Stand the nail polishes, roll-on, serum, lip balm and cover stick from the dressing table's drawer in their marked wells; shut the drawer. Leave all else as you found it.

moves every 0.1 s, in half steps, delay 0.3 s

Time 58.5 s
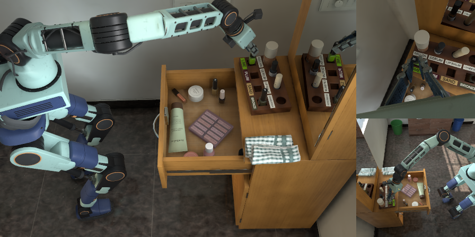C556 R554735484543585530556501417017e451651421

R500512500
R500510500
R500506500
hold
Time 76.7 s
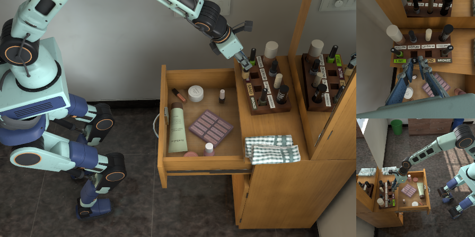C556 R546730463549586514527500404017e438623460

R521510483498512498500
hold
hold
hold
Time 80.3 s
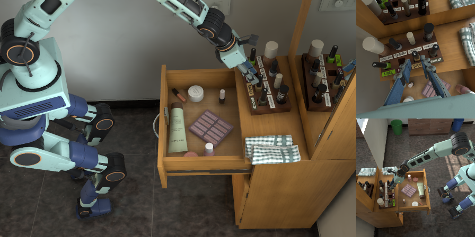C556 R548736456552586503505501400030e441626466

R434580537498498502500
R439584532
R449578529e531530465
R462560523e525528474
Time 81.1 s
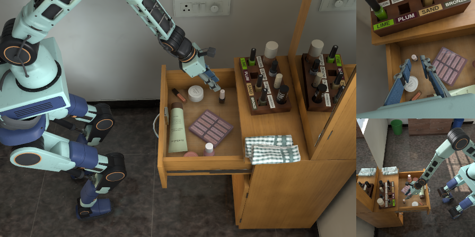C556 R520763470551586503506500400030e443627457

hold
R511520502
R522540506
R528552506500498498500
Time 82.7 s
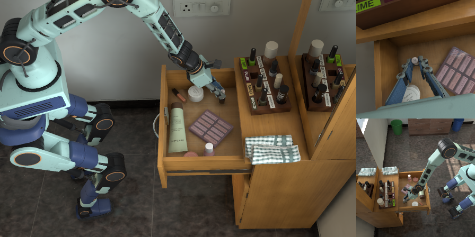C556 R527780472552586504507500400018e453642456

R500482500500502500500
R500458500
R500428500
R502406498
R502394500500500502500
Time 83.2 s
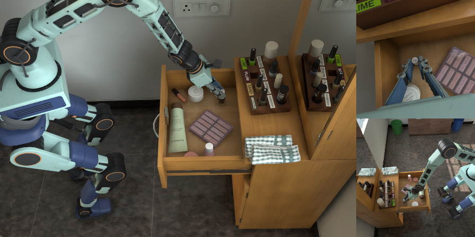C556 R527779473552586503507500400017e452641456

R508390498
R522398497500494500500
R540404495500486500500
R562416493500480500500e489490498
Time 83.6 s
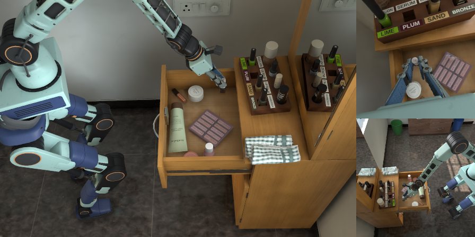C556 R527759472551586504507500400017e442627463

R581432495500478500500e515510483
R591466493500478500500
R589492495500482498500
R569508497501488496500
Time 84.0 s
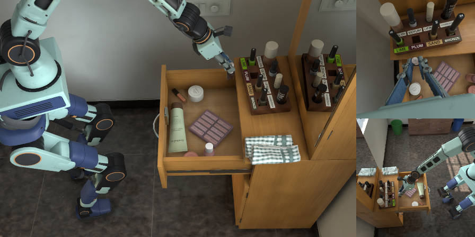C556 R535739472550586509516501401017e434620468

R541510499
R518506500502498498500
R506502501
hold
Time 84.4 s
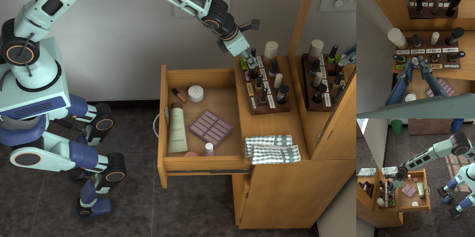C556 R552735470548586515529500404017e443629464

hold
hold
R500502500
R498508500
R498512498
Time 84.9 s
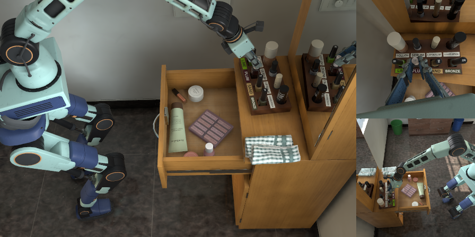C556 R555736470549586516530500405017e445631464

R498512498
R500510500
R500512500
R500512500
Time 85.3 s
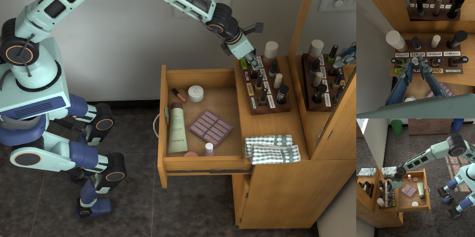C556 R554737470549586516530501405017e445632463

R500512500
R500510500
R500510500
R500510498
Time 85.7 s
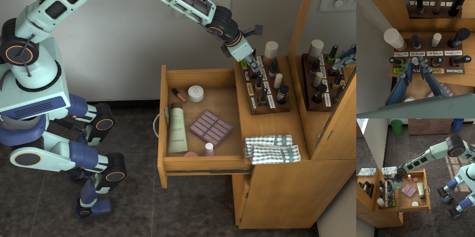C556 R554740470549586516530501405017e446633463

R500512500
R500510500
hold
hold
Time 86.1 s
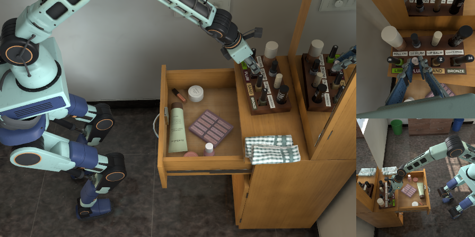C556 R555742470549586516530500405017e447634463

R498504500500500500513
R498500500
hold
hold
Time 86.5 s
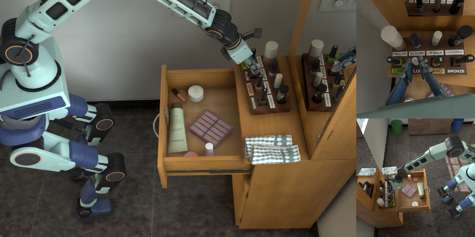C556 R555742470549586516530500405017e447634462

hold
hold
hold
hold
R487488497
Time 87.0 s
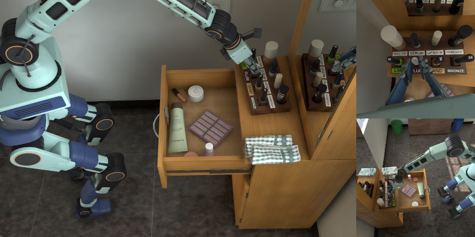C556 R554742470549585516530500405021e447634462

R468478493
R439476493500504502500
R415486496499506504500
R399502505499508504500
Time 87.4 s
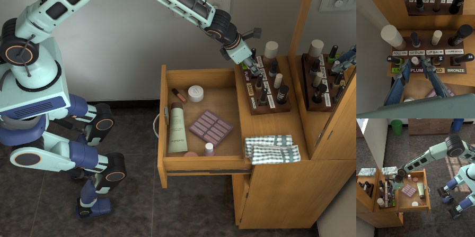C556 R553742470549586516530500405030e446633462

R399520514499510506500
R398530518497512507500
R398530518497512507500
R394528519497510507500
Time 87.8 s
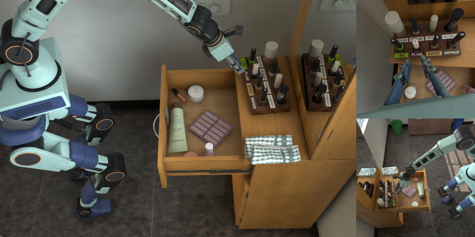C556 R537738469549586514526501403030e436621461

R395528517500510508470
R396530518500512508500
R398530518499512506500
R397530518497510507500
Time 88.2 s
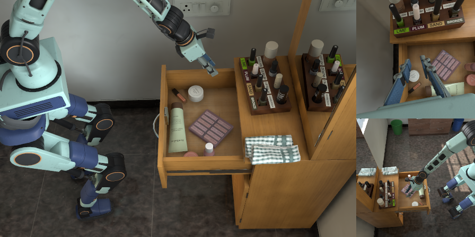C556 R515745473547588509518500402030e428614464

R397530516498510509500e481490516
R398530520500510508500e485494517
R398530518499512506500e491496514
R399532518499512506500
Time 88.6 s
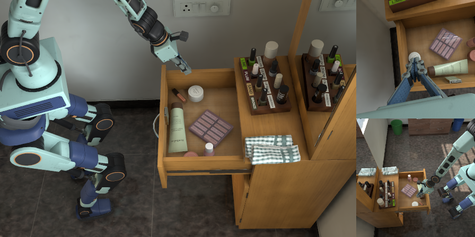C556 R492751478543590504509500400000e423610464

R407542516497510507500
R441564511499506504500
R473580506e592570488
R497568503e584568472
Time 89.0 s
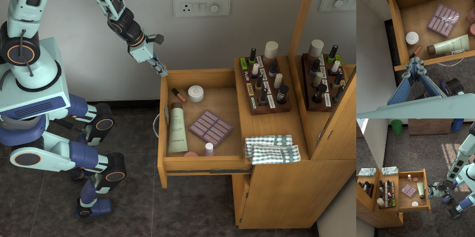C556 R470757482540592501501500400000e421609467

R502540502500500502500e552546468
R502518500
hold
R500500502
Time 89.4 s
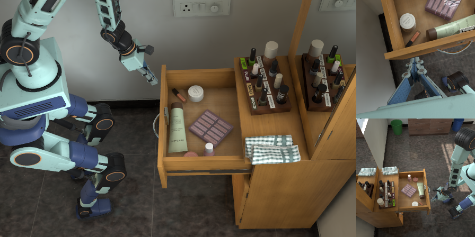C556 R462772484538593499498499400000e437622466

hold
R502500500
R510500498502500500500
R522500497
R536502496
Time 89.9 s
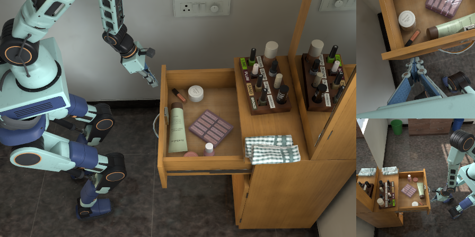C556 R462774484537593499498499400000e440625463

R551502499500500498500
R582502499500500492500
R600502499499500488500
R612502496499500488500
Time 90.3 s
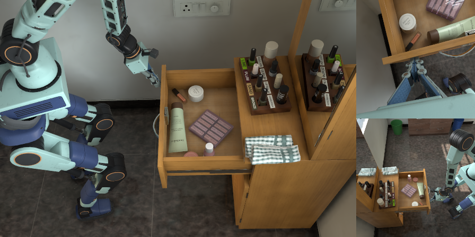C556 R466775483537593500498500400000e440625462

R616502497499500488500
R616500497499500486500
R614500498499500486500
R614502498499500486500e523532509
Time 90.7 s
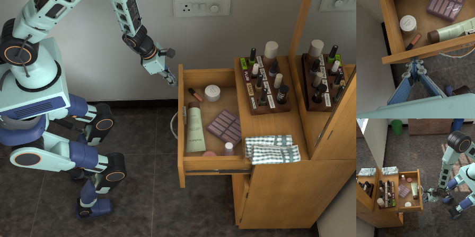C556 R485775483542591499498500400000e443628462

R612502498499500488500e521534514
R608502497500500492500e517534521
R604500496501500494500e515534532
R589500497e510532539
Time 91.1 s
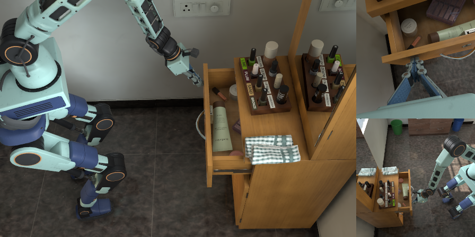C556 R510775482550587499498500400000e447634464

R571500497
R549500500499502496500
R531498500
R515498501
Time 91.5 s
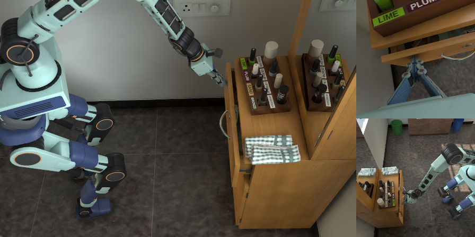C556 R531776482553585500499501400000e450641471

hold
hold
hold
R504498501
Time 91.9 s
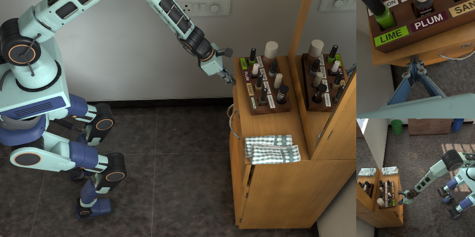C556 R538776482554584499498500400000e450645477

R508498500
R513498501500498498500
R515498501
R515498501
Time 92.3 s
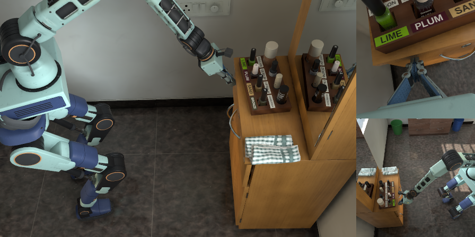C556 R539776482554584499498500400000e450645477

R514498499
R514498499
R500500500500500500500
R500500500500500498500
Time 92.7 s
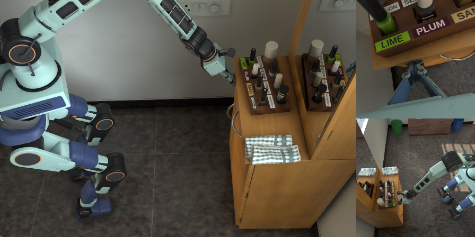C556 R541776482554584499499500400000e451647478

hold
hold
hold
hold
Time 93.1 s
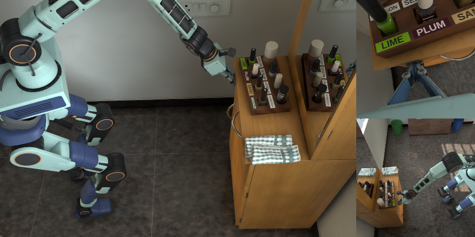C556 R541776482554584499499500400000e451647479

R485496499499502496500
R467488499501502494540
R446470495500500490540
R437450491499498486540
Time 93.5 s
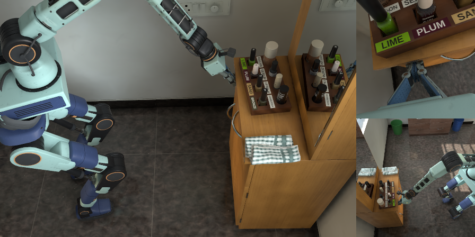C556 R541776482554584500499500400000e451647478

R434432490501498484540
R439426484501500485540
R441428482501500485540
R441428482501500485540
